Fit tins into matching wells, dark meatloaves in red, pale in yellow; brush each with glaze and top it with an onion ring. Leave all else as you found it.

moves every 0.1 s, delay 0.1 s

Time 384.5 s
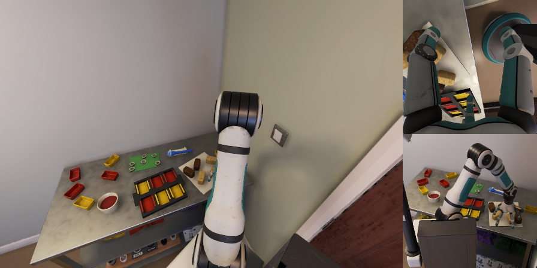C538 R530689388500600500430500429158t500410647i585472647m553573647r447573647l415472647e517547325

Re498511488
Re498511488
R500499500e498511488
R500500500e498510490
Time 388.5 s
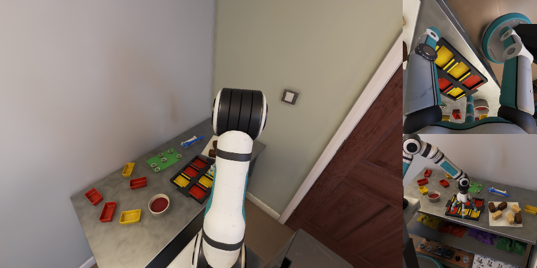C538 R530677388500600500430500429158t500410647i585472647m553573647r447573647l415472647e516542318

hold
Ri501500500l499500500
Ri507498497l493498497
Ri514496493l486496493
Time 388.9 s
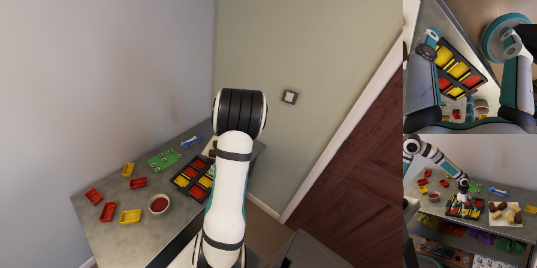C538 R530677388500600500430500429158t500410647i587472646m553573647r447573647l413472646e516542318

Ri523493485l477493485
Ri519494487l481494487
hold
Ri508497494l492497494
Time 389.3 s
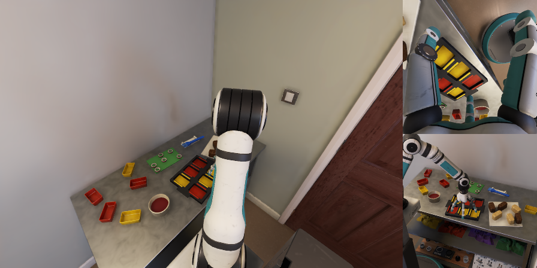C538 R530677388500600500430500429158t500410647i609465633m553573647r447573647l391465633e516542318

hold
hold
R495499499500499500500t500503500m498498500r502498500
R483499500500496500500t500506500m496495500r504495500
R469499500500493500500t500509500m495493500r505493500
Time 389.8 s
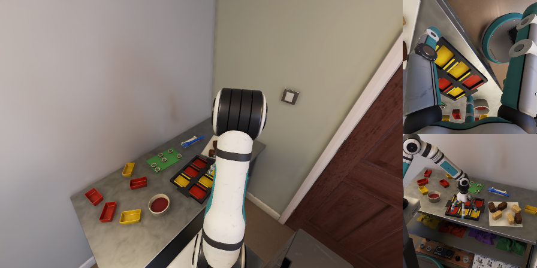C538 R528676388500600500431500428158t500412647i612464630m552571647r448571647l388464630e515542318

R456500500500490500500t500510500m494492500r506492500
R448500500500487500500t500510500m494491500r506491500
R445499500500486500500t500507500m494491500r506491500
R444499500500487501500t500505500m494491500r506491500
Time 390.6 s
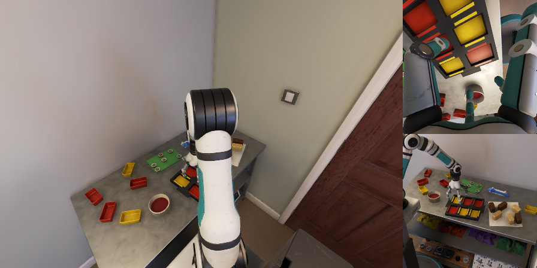C538 R484676389501600500461500408114t500431647i612464630m537551647r463551647l388464630e498542319

R445499501500487501500t500508500m493491500r507491500
R445499500500486501500t500508500m493491500r507491500
R445499500500486501500t500508500m494491500r506491500
R445500500500487501500t500508500m497496500r503496500
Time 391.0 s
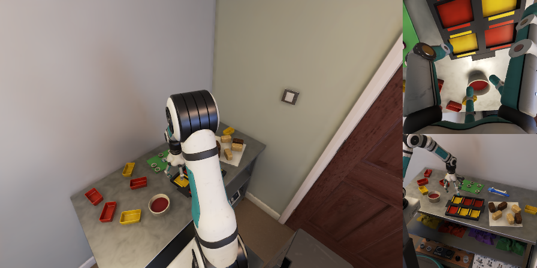C538 R460677390501600500481500402091t500441647i612464630m529541647r471541647l388464630e488546321

R446499501500487501500t500509500m497496500r503496500
R446499501501487501500t500510500
R445499500500487501500t500502499m498497499r502497499
R445499500500487501500t500508498i499500500m495493498r505493498l501500500
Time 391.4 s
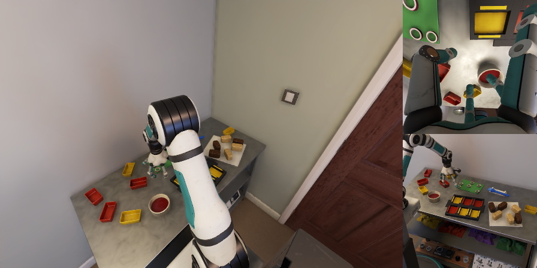C538 R435677390501600500501500400076t500451647i612464630m526536647r474536647l388464630e477551324

R446499501500487501500t500503500i501500499m500500499r500500499l499500499
R450501501500487501500t500503500m499499500r501499500
R458503501500487501500t500501501i503499498m502503501r498503501l497499498
R467511500500490501500i504499496l496499496
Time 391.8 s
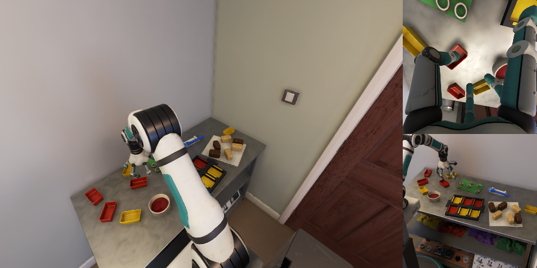C538 R412677390501600500521500402070t500455646i610465632m524534646r476534646l390465632e467559326

R476527500500495501500i503499497l497499497
R485538500
R494536500
R500526500
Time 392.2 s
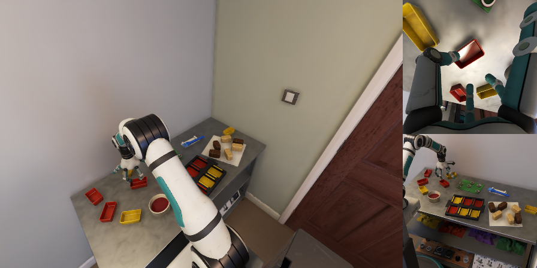C539 R402690391500600499528499404071t500456647i613463629m525535647r475535647l387463629e460569331

R502514500
R502504500
hold
hold
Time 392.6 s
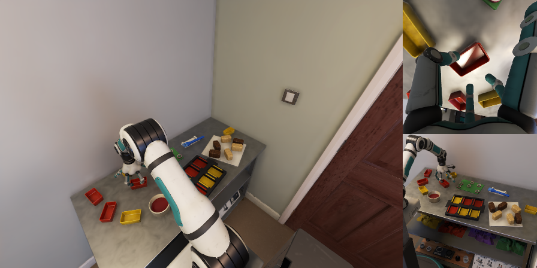C538 R402695391500600500528500404071t500456647i613463629m525535647r475535647l387463629e459571332

R501500500
R501508500
R501517501501500500500
R501522501
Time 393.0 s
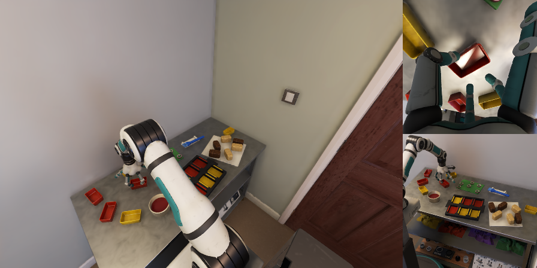C538 R402699391500600500528500404071t500456647i613463629m525535647r475535647l387463629e458573333

R501522500t500501500m499499500r501499500
R501515500t500505500m497496500r503496500
R501507500t500508500m495493500r505493500
Rt500505500m497496500r503496500
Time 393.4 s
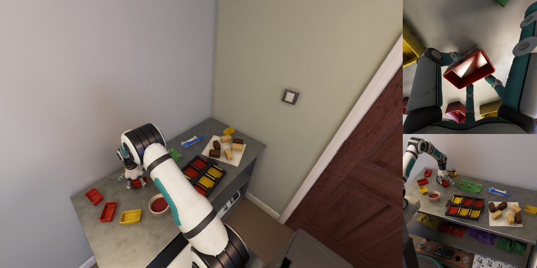C539 R402706391500600500528500404063t500460647i613463629m523532647r477532647l387463629e456577334

Rt500505500m497496500r503496500
Rt500502499i499500501m499498499r501499499l501500501
Rt500505498i496501504m497496498r502496498l504501504
Rt500505498i494502505l506502505
R503490500t500506498i494502505r502496499l506502505
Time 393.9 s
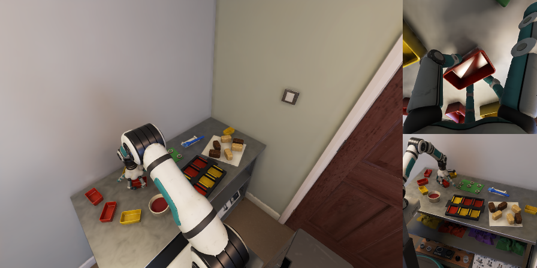C538 R402706391500600500528500404058t500462647i610464631m521530646r479530646l390464631e456577334

R505478501i495502504m499497499l505502504
R511472503500501500500i494502505l506502505
R520474505500503500500
R527481508500508500500i494502504m499496499l506502504
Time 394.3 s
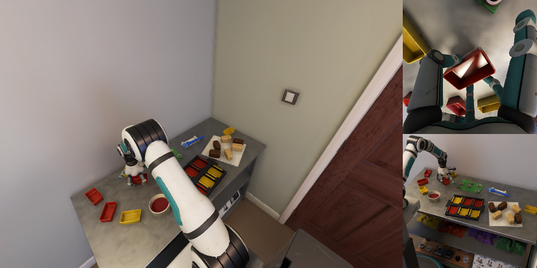C538 R407697392500600501526501403058t500462646i604466637m521530646r479530646l396466637e461570333

R531490509500513500500i498501502l502501502
R538497511499516500500
R546499513499517500500i498500501l502500501
R551499514500518499500i502499499l499499499
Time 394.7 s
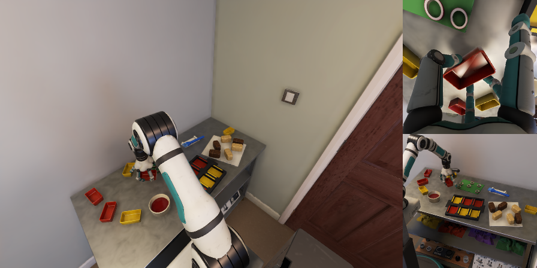C539 R423694397500600500504500400058t500462646i601467639m521530646r479530646l399467639e469565334

R552498515500518499500
R552499515500517500500i500500499l500500499
R552499515500517500500
R551499515500517499500
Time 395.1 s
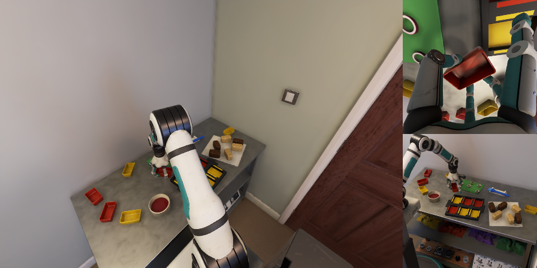C539 R445694404500600500477500403058t500462646i600467639m521530646r479530646l400467639e479562337

R551499514500517499500i497501502l503501502
R551499514501517500500
R550499514501517500500
R542499512500517499500
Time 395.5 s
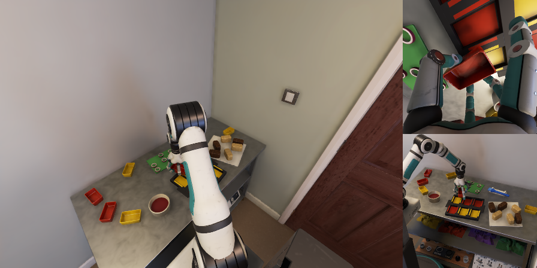C539 R467694411500600500452500412058t500462646i598468640m521530646r479530646l402468641e489560340

R532500509500515499500
R524504506500510500500
R520508505
R513508503
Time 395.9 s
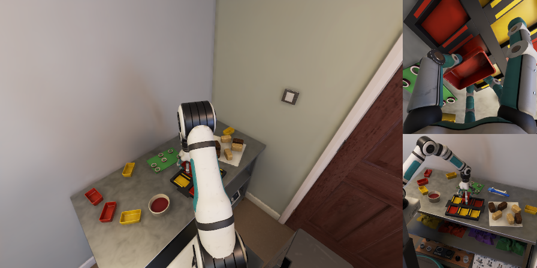C539 R479696414500600500439500421058t500462646i598468641m521530646r479530646l403468641e495562343

R505504500
hold
hold
R500499499
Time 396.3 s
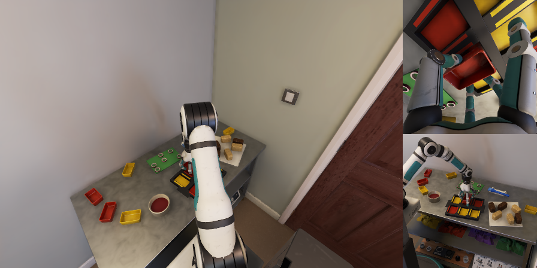C539 R480698414500600500440500420058t500462646i598468641m521530646r479530646l403468641e495563344

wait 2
R500505499
R499512498
R499514498500500499500
R500513499
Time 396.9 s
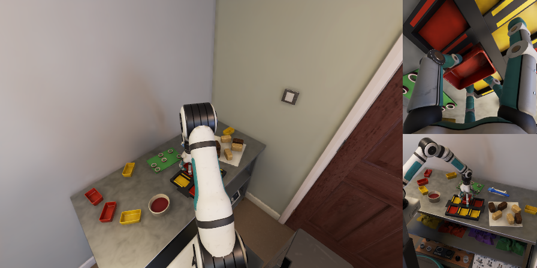C539 R480701414500600500440500420058t500462646i598468641m521530646r479530646l403468641e494565346

R501508499
hold
hold
hold
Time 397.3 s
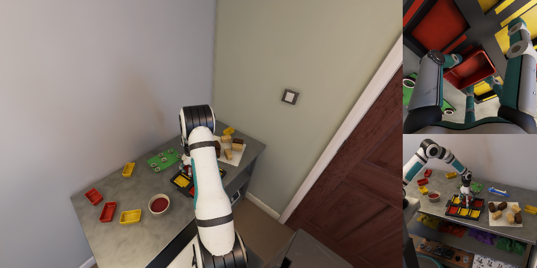C539 R480705414501600500440500420058t500462646i598468641m521530646r479530646l403468641e494567347

R500500500t500503499m499498499r501498499
Rt500501500m500499500r500499500
R500500499t500499500m500501500r500501500
Rm501501500r499501500
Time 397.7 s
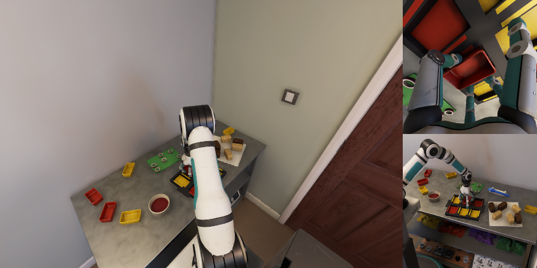C539 R480705414501600500440500420059t500461647i598468641m521530646r479530646l403468641e494567347

R500497499t500499500m501501500
R500494499t500499500m501501500r499502500
R500488499t500496500m503503500r497503500
R498476499t500496500i507498495m503504500r496504500l493498495
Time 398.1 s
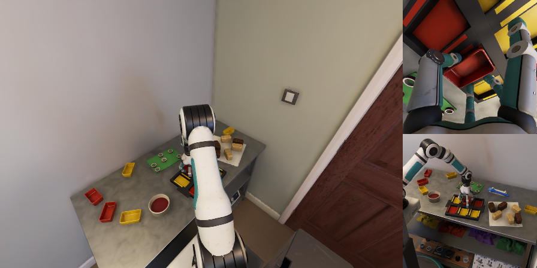C539 R480703414501600500440500420064t500459647i598468641m523532646r478532646l403468641e494565346

R492469499i511497492l489497492
R481472499501503501500i511496492m502502500l488496492
R471480500501506501500i508497493l491497493
R462489501501510501500i506498495l494498495
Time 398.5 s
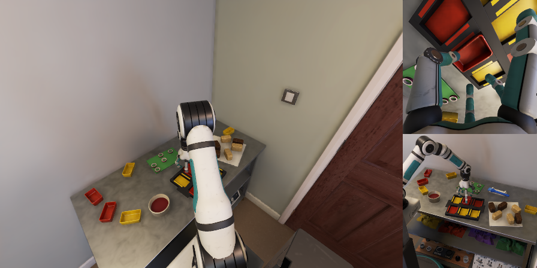C538 R472691415500600501436501423071t500456647i608465633m526535646r474535646l391465633e492560341

R454496501502513501500
R449499500503514501500
R446499500503514502500
R445499500502513502500l499500499
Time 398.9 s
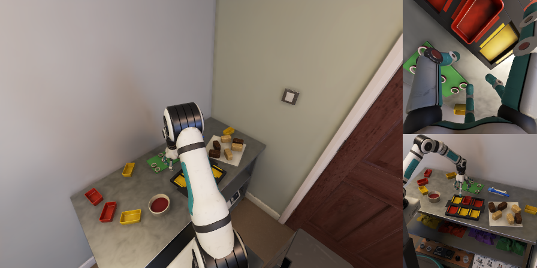C539 R450691415499600504422502438072t500456647i612464629m526535646r474535646l388464630e482563340

R445499501502513502500
R446499501503513502500
R446499501503513502500
R445499500502514502500
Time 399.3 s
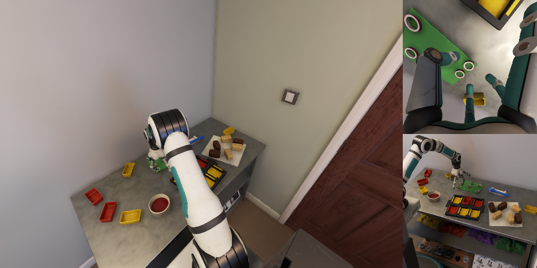C539 R426690416498600508411502455072t500456647i612464629m526535646r474535646l388464629e471569340

R445499500502514501500
R446499501503513501500
R446499501503513502500
R447499501503513502500
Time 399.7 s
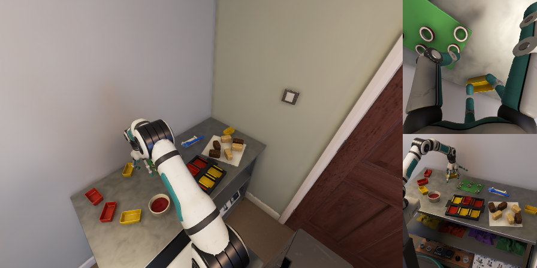C539 R402690416499599512403502474072t500456647i612464629m526535646r474535646l387464629e459580339

R450500501502513502500
R459501501502513502500
R468503501503511502500
R476508500
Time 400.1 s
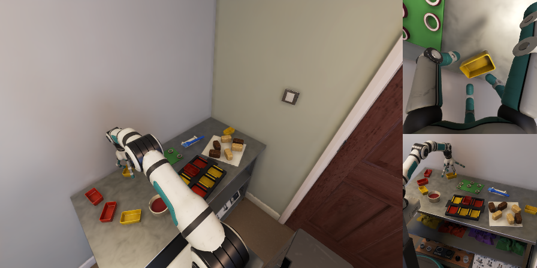C539 R383691417500599515400501493072t500456647i612464629m526535646r474535646l387464629e450594339

R483511500
R492508500
R499503500
hold
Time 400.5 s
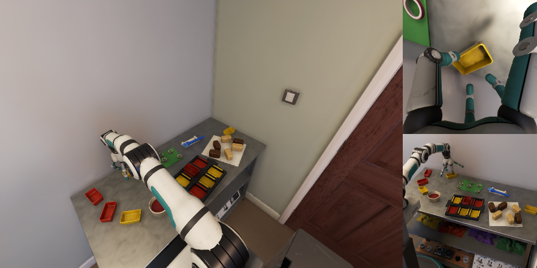C539 R378695417500599516400501494072t500456647i612464629m526535646r474535646l387464629e448601339

hold
hold
hold
R501507500500501500500
R501517500
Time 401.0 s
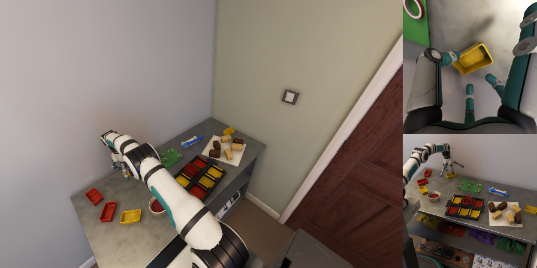C538 R378696417500599516400501495072t500456647i612464629m526535646r474535646l387464629e447602339

R501523499499501501500
R501522499t500502500r501499500
R501515500t500505500m498497500r503497500
R501507500t500506500m495494500r505494500
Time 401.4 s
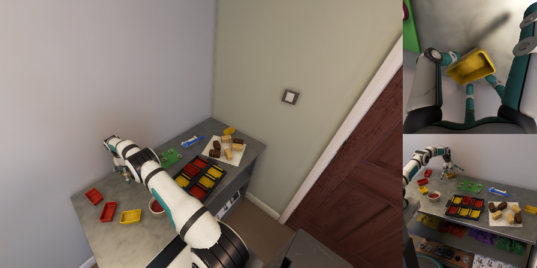C539 R378706417499599515400500496069t500458647i612464629m526535646r475534646l387464629e447609340

R501501500501500500500t500506500m494492500r504495500
Rt500506500m497496500
Rt500501500m500499500r500499500
Rt500504498i499500501m499498499r501497499l502500502
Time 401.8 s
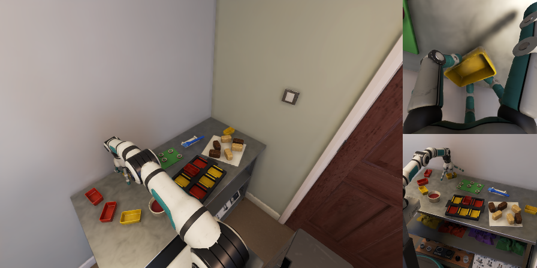C539 R378706417499599516400500496060t500462647i612464629m522531647r478531647l387464629e447609340

R502498499t500505498i494502505m498497499r502496499l505501504
R503489499t500506498m498496499l506502505
R504476499i494502505m498496499l506502505
R513469498500499500500i494502505r502496499l506502505
R525471496500498500500i494502505l506502504
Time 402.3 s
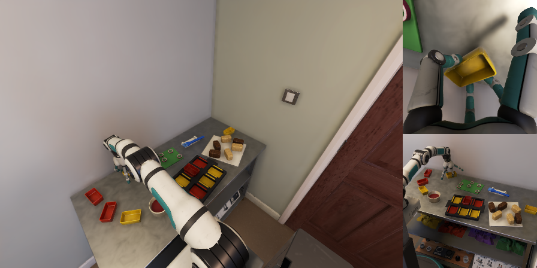C539 R379700417499599516400500495059t500463647i606465635m521531647r478531647l393465634e448600339

R536479494500494500500i494502504l506502504
R545490492499490500500l506502504
R551497491499488500500
R555499491500488500500i498501501
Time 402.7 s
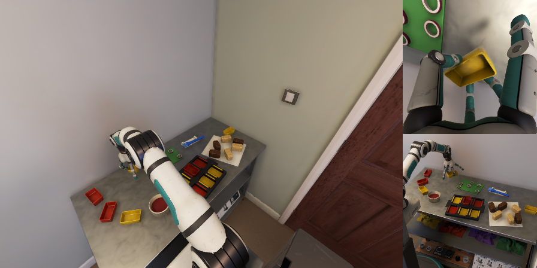C539 R395693414497599516401500484059t500463647i600468639m521531647r478531647l400468639e458579337

R556499490500489500500
R557499490499490499500
R557499490499490499500
R556499491500489500500
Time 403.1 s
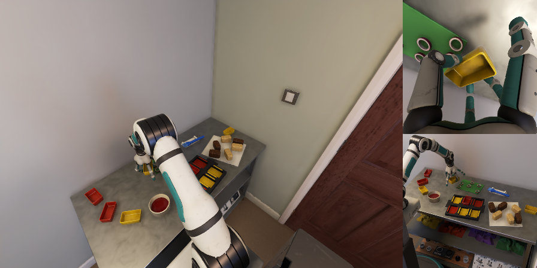C539 R419693410495599515405500468059t500463647i598468640m521530647r478531647l402468640e470566336

R556499490500489500500
R556499490500489499500
R556499490500489499500
R556499490500489500500
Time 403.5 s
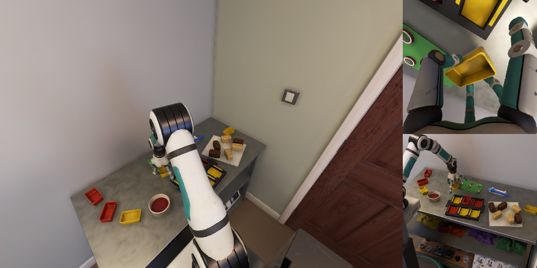C539 R443693406492599514412500452059t500463647i598468640m521530647r478531647l402468640e482557334

R556499490500490500500
R556499490500490499500
R556499490499489499500
R555499490499489499500
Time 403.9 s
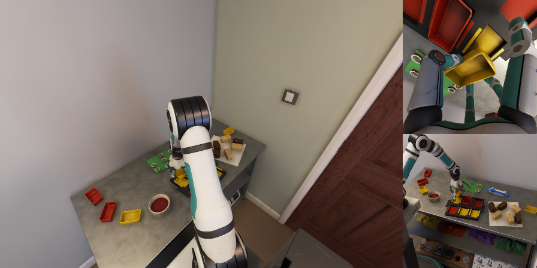C538 R468693402490599513421500439059t500463647i598468640m521530647r478531647l402468640e494552332

R555499490500489499500
R555499490500489500500
R550500491500489500500
R543500493500488499500
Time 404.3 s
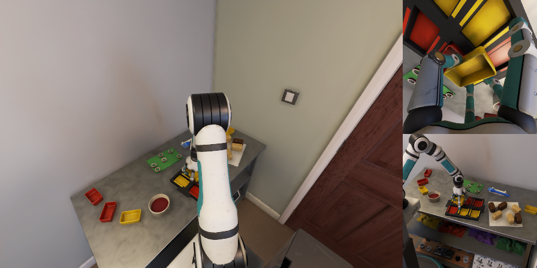C538 R491693398488599510432499427059t500463647i598468640m521530647r478531647l402468640e505549331

R534504494500492499500
R525509494
R515508496
R505504499
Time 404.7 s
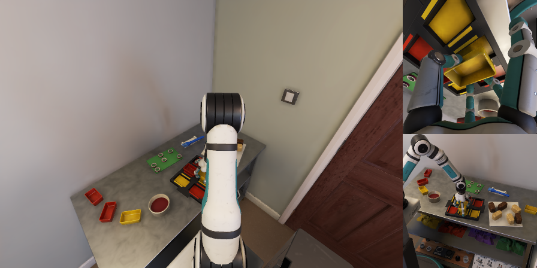C538 R505696395487599509439500421059t500463647i598468640m521530647r478531647l402468640e510550332

hold
hold
hold
hold
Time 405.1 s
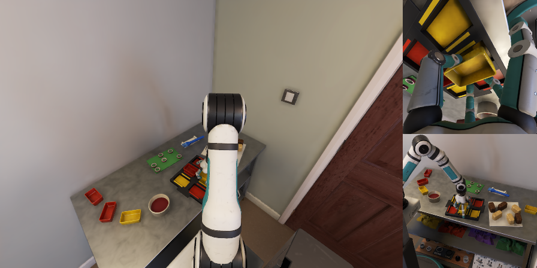C538 R505697396488599509439500421059t500463647i598468640m521530647r478531647l402468640e510550332

R500502499500499500500
R499506499
R499510499
R499513499501500500500
R500512499
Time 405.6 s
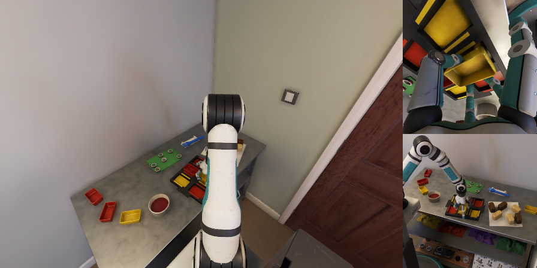C538 R505700396488599509440500420059t500463647i598468640m521530647r478531647l402468640e510553335

R500509499
R500504499
hold
hold
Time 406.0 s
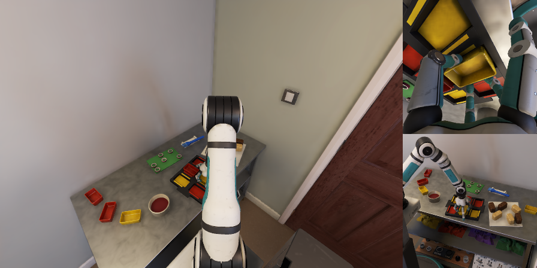C539 R504704396488599510440500420059t500463647i598468640m521530647r478531647l402468640e510554337

hold
R501500499t500503499m499498499r501498499
Rt500501500m500499500r500499500
R500500499t500499500m500501500r500501500
Rm501501500r499501500
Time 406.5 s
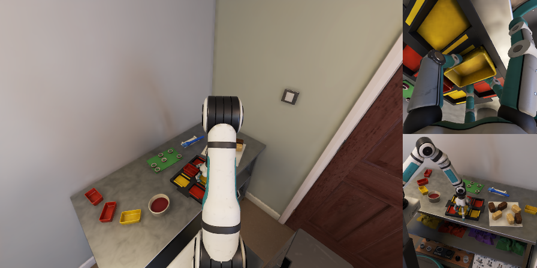C539 R505704396488599510440500420060t500462647i598468640m521531646r478531647l402468640e510555337

R500498499t500499500r499501500
R500495499t500499500m502502500r499501500
R499488499t500496500m503504500r497503500
R497476497t500495500i506498496m503504500r497504500l493498496
